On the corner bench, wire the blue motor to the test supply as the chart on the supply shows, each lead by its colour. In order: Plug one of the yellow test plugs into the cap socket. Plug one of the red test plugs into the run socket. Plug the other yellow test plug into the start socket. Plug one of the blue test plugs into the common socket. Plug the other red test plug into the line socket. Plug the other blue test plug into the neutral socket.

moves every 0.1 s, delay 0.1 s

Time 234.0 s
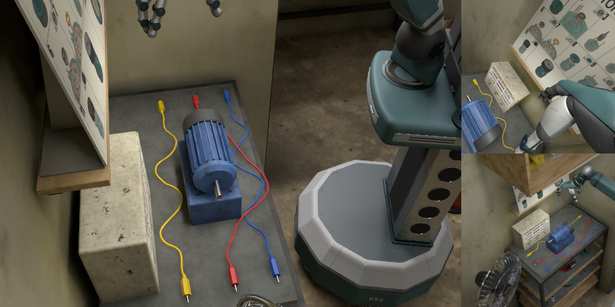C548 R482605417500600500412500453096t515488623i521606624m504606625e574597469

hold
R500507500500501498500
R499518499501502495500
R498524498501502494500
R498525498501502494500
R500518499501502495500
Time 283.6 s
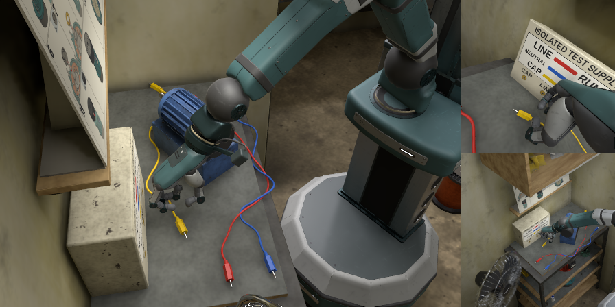C548 R476684378506598481405500470011t517527605i518564606m506544574e566594442

R500513493504494502500t500499501
R499516492505492502500
R499515493504493502500
R500513495503495501500
R501511497
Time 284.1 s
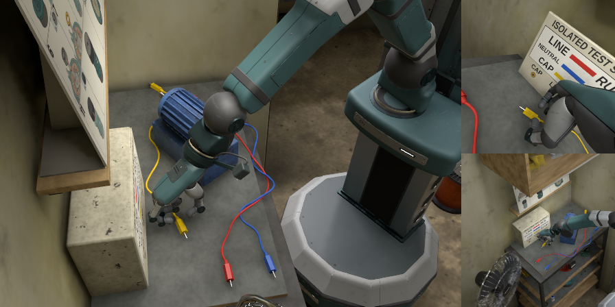C548 R476690375505599488408500461014t517527606i517567608m506543575e563597439

R501511499
R500508500
hold
hold
Rt500502500i500498500
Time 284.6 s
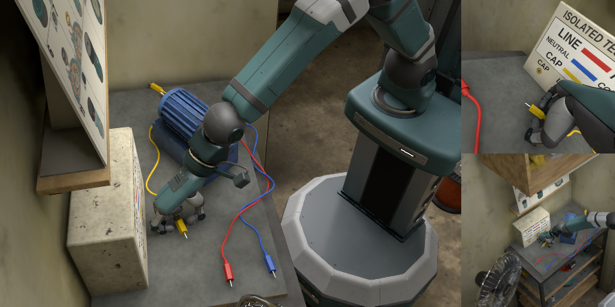C548 R476695374505599489409500459014t517526606i517567608m506543575e562598438

Rt501505500i501495500
hold
Ri500495500
Rt500502500i501495500
Ri501495500
Rt499497500i500495500
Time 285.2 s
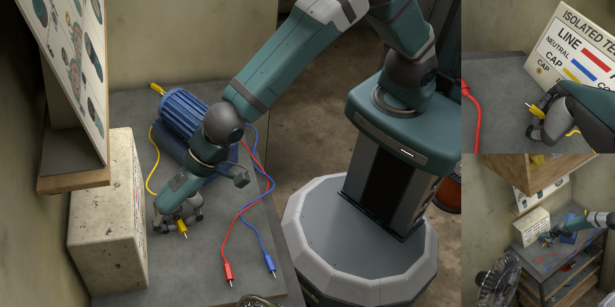C548 R476695374505599489409500459005t518532606i518561608m506543575e562598438

Rt500499499i500499499
Rt500502499i500498499m500500498
Rt500504499i500498498m500500497
Rt500504499i500497499m500500497
Ri500496499m500500497
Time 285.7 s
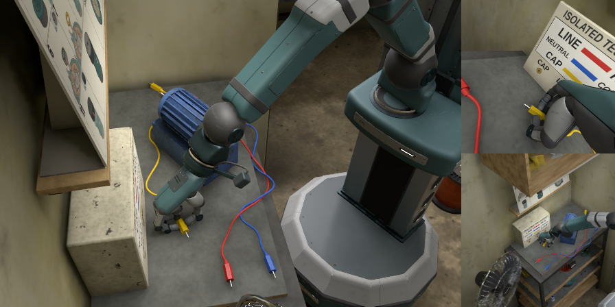C548 R476695374505599489409500459004t518532606i518558607m506543573e562598438

Rt500503499m500500497
Ri501496498m500500497
Rm500500497
Rm500500497
R500499500t501511494i502489494m500501498
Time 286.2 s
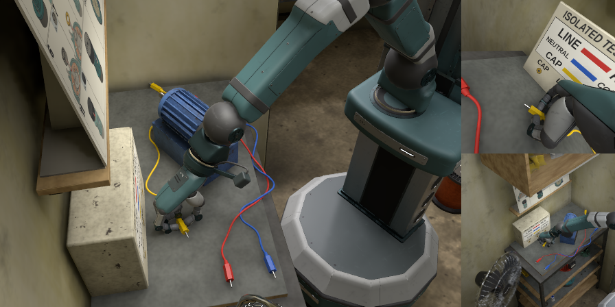C548 R476695374505599489409500459003t518533606i519558608m506544568e562598438

R500496500t502520488i504481487
R500491500t504526482i506476482m500501498
R500486500
R500484499499501499500t504526483i506476482m500500498
R501485499498503498500m500500498
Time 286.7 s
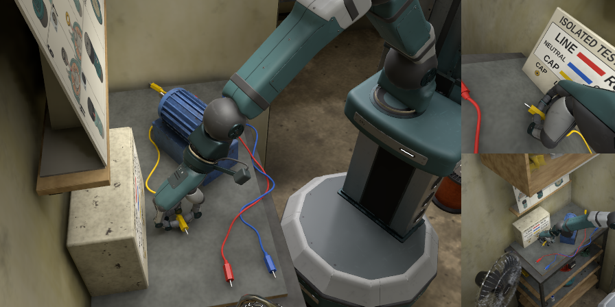C548 R476691374505599489409500459001t518535605i519556607m506545565e563597438

R502490498496507496500
R503495497494511493500
R503499496493514491500
R502500496493515491500
R502500497493516491500
